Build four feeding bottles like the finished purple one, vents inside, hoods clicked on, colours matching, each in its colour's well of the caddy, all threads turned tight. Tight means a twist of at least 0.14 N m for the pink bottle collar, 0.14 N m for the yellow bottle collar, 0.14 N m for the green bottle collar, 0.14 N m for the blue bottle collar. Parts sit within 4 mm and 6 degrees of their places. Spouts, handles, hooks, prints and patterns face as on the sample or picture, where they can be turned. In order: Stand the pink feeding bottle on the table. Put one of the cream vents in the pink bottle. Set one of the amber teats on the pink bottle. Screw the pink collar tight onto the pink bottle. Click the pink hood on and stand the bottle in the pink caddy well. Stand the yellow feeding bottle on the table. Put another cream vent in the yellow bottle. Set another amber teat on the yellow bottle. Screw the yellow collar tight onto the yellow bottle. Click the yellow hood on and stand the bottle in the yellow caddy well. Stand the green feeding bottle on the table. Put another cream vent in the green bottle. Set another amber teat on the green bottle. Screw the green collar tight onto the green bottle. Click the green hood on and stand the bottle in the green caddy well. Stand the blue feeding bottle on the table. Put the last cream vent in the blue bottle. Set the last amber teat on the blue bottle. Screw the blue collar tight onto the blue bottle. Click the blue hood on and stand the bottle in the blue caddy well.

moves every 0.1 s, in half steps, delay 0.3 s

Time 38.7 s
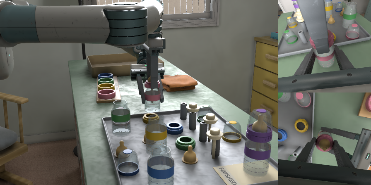C518 R511586528500600500494500600055e491523446 L511600524512550414401500486056e445544639

R497504500499652498500
R497506500499652498500e501494504 L498500501500500500500e503500498
R498506501499652498500 Le503500498
R499506498500652500500
R499506498500654500500
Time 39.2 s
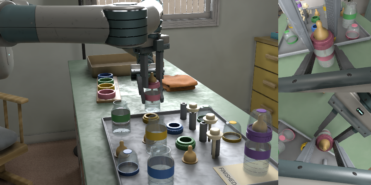C518 R511586528500600500584500555055e491523445 L511600524512550414401500486056e445544639

R499506498500654500500
R497504500499654498500e501498504
R497504500499652498500
R497504500499652498500e501494504
R497506500500652500500
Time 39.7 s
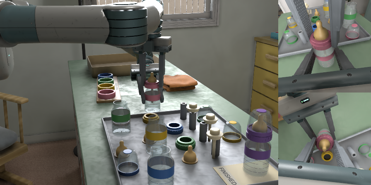C518 R511586528500600500589500455055e491523445 L511600524512550414401500486056e445544639

R497506500500652500500
R497506500500652500500e501496504
R497506500500652500500
R497504500500654500500
R497504500500654500500e502494506 Le503496498
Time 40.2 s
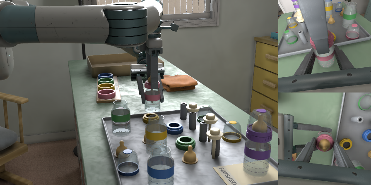C518 R511586528500600500506500400055e491523445 L511600524512550414401500486056e445544640

R497506500500646500510
R497504500500606500508
R497504500500560500500
hold
R497500500500500500500
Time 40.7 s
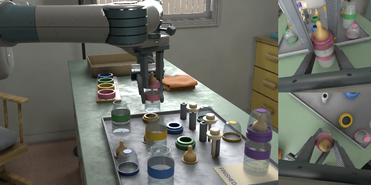C518 R511587528500600500417500444065e491523445 L511600524512550414401500486056e445544639

R498500501500456500500 L497502500
R498500501500410500500
R498500501500374500500e502494509
R497500500500358500500
R497500500500352500500
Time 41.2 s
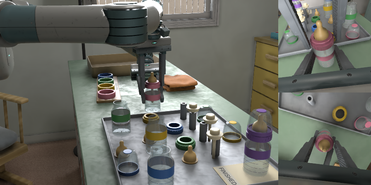C518 R511587528500600500407500462063e491523445 L512600525512550414401500486056e445544640

R497502500499352498500
R498502501499350498500e502496509
R498500501499350498500
R498500501498350501500
R497500500498350501500
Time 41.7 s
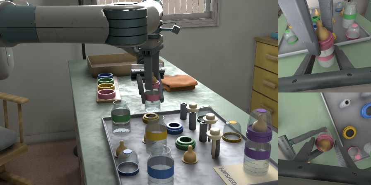C518 R511587528500600500474500403063e491523445 L511600524512550414401500486056e445544640

R497500500498350501500e501498504
R498500501500350500500
R498500501500350500500
R498500501500350500500e500496503
R497500500500350500500
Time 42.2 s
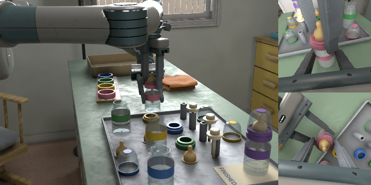C518 R511587528500600500570500428063e491523445 L511600524512550414401500486056e445544640

R497500500500350500500
R497500500500350500500e501494504
R498502501500350500500
R498500501500350500500
R498502501500350500500
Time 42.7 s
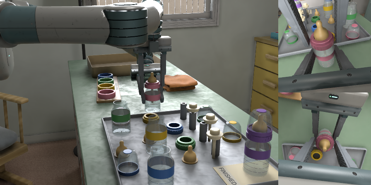C518 R511587528500600500597500523063e491523445 L511600524512550414401500486056e445544640

R497500500500350500500e502498503
R497500500500358500500
R497500500500396500500
R498500501500440500500
hold
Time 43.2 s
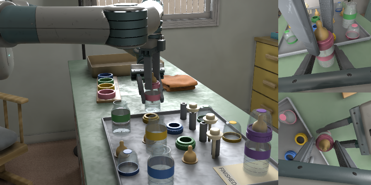C518 R511587528500600500530500595063e491524446 L511600524512550414401500486056e445544640

R498500501502492499489
hold
hold
hold
hold
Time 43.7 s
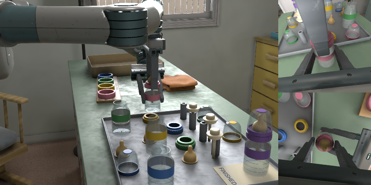C518 R511587528500600500484500599058e491524446 L511600524512550414401500486056e445544639

hold
R497502500500546500500
R497502500500592500500e504494505
R497502500500630500500
R497502500500644500500
R497502500500648500500e501494504 Le502502499
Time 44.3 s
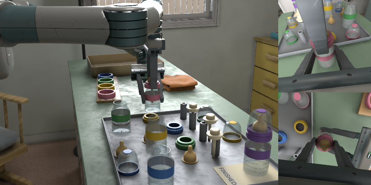C518 R511587528500600500495500600055e491524445 L511600524512550414401500486056e445544639

R497502500500650500500
R497502500500650500500
R497502500500650500500
R499502498500650500500e502494509
R499502498500650500500
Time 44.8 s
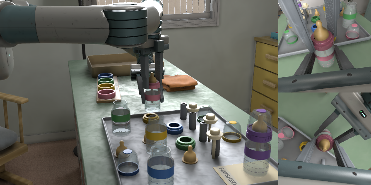C518 R511587528500600500580500560055e491523445 L511600524512550414401500486056e445544639

R497502500500650500500
R497502500500650500500
R497502500500650500500e502494506 Le502500499
R497502500500650500500
R497502500500650500500
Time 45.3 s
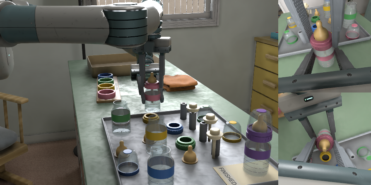C518 R511587528500600500592500462055e491523445 L511600524512550414401500486056e445544639

R497502500500650500500
R497502500500650500500e502494509
R497502500500650500500
R497502500500650500500
R497502500500650500500e501496504
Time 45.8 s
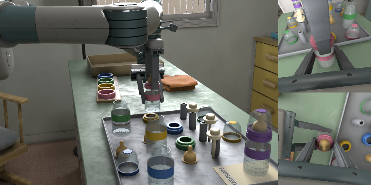C518 R511587528501600500515500401055e491523445 L511600524512550414401500486056e445544640

R497502500500650500500
R497502500500644500500
R497502500500606500500
hold
R498502501500526500506
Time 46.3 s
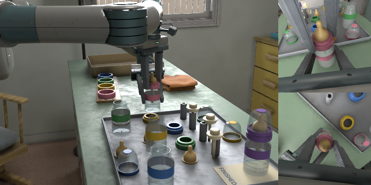C518 R511587528500600500423500436055e491523445 L511600524512550414401500487056e445544639

hold
hold
hold
hold
hold
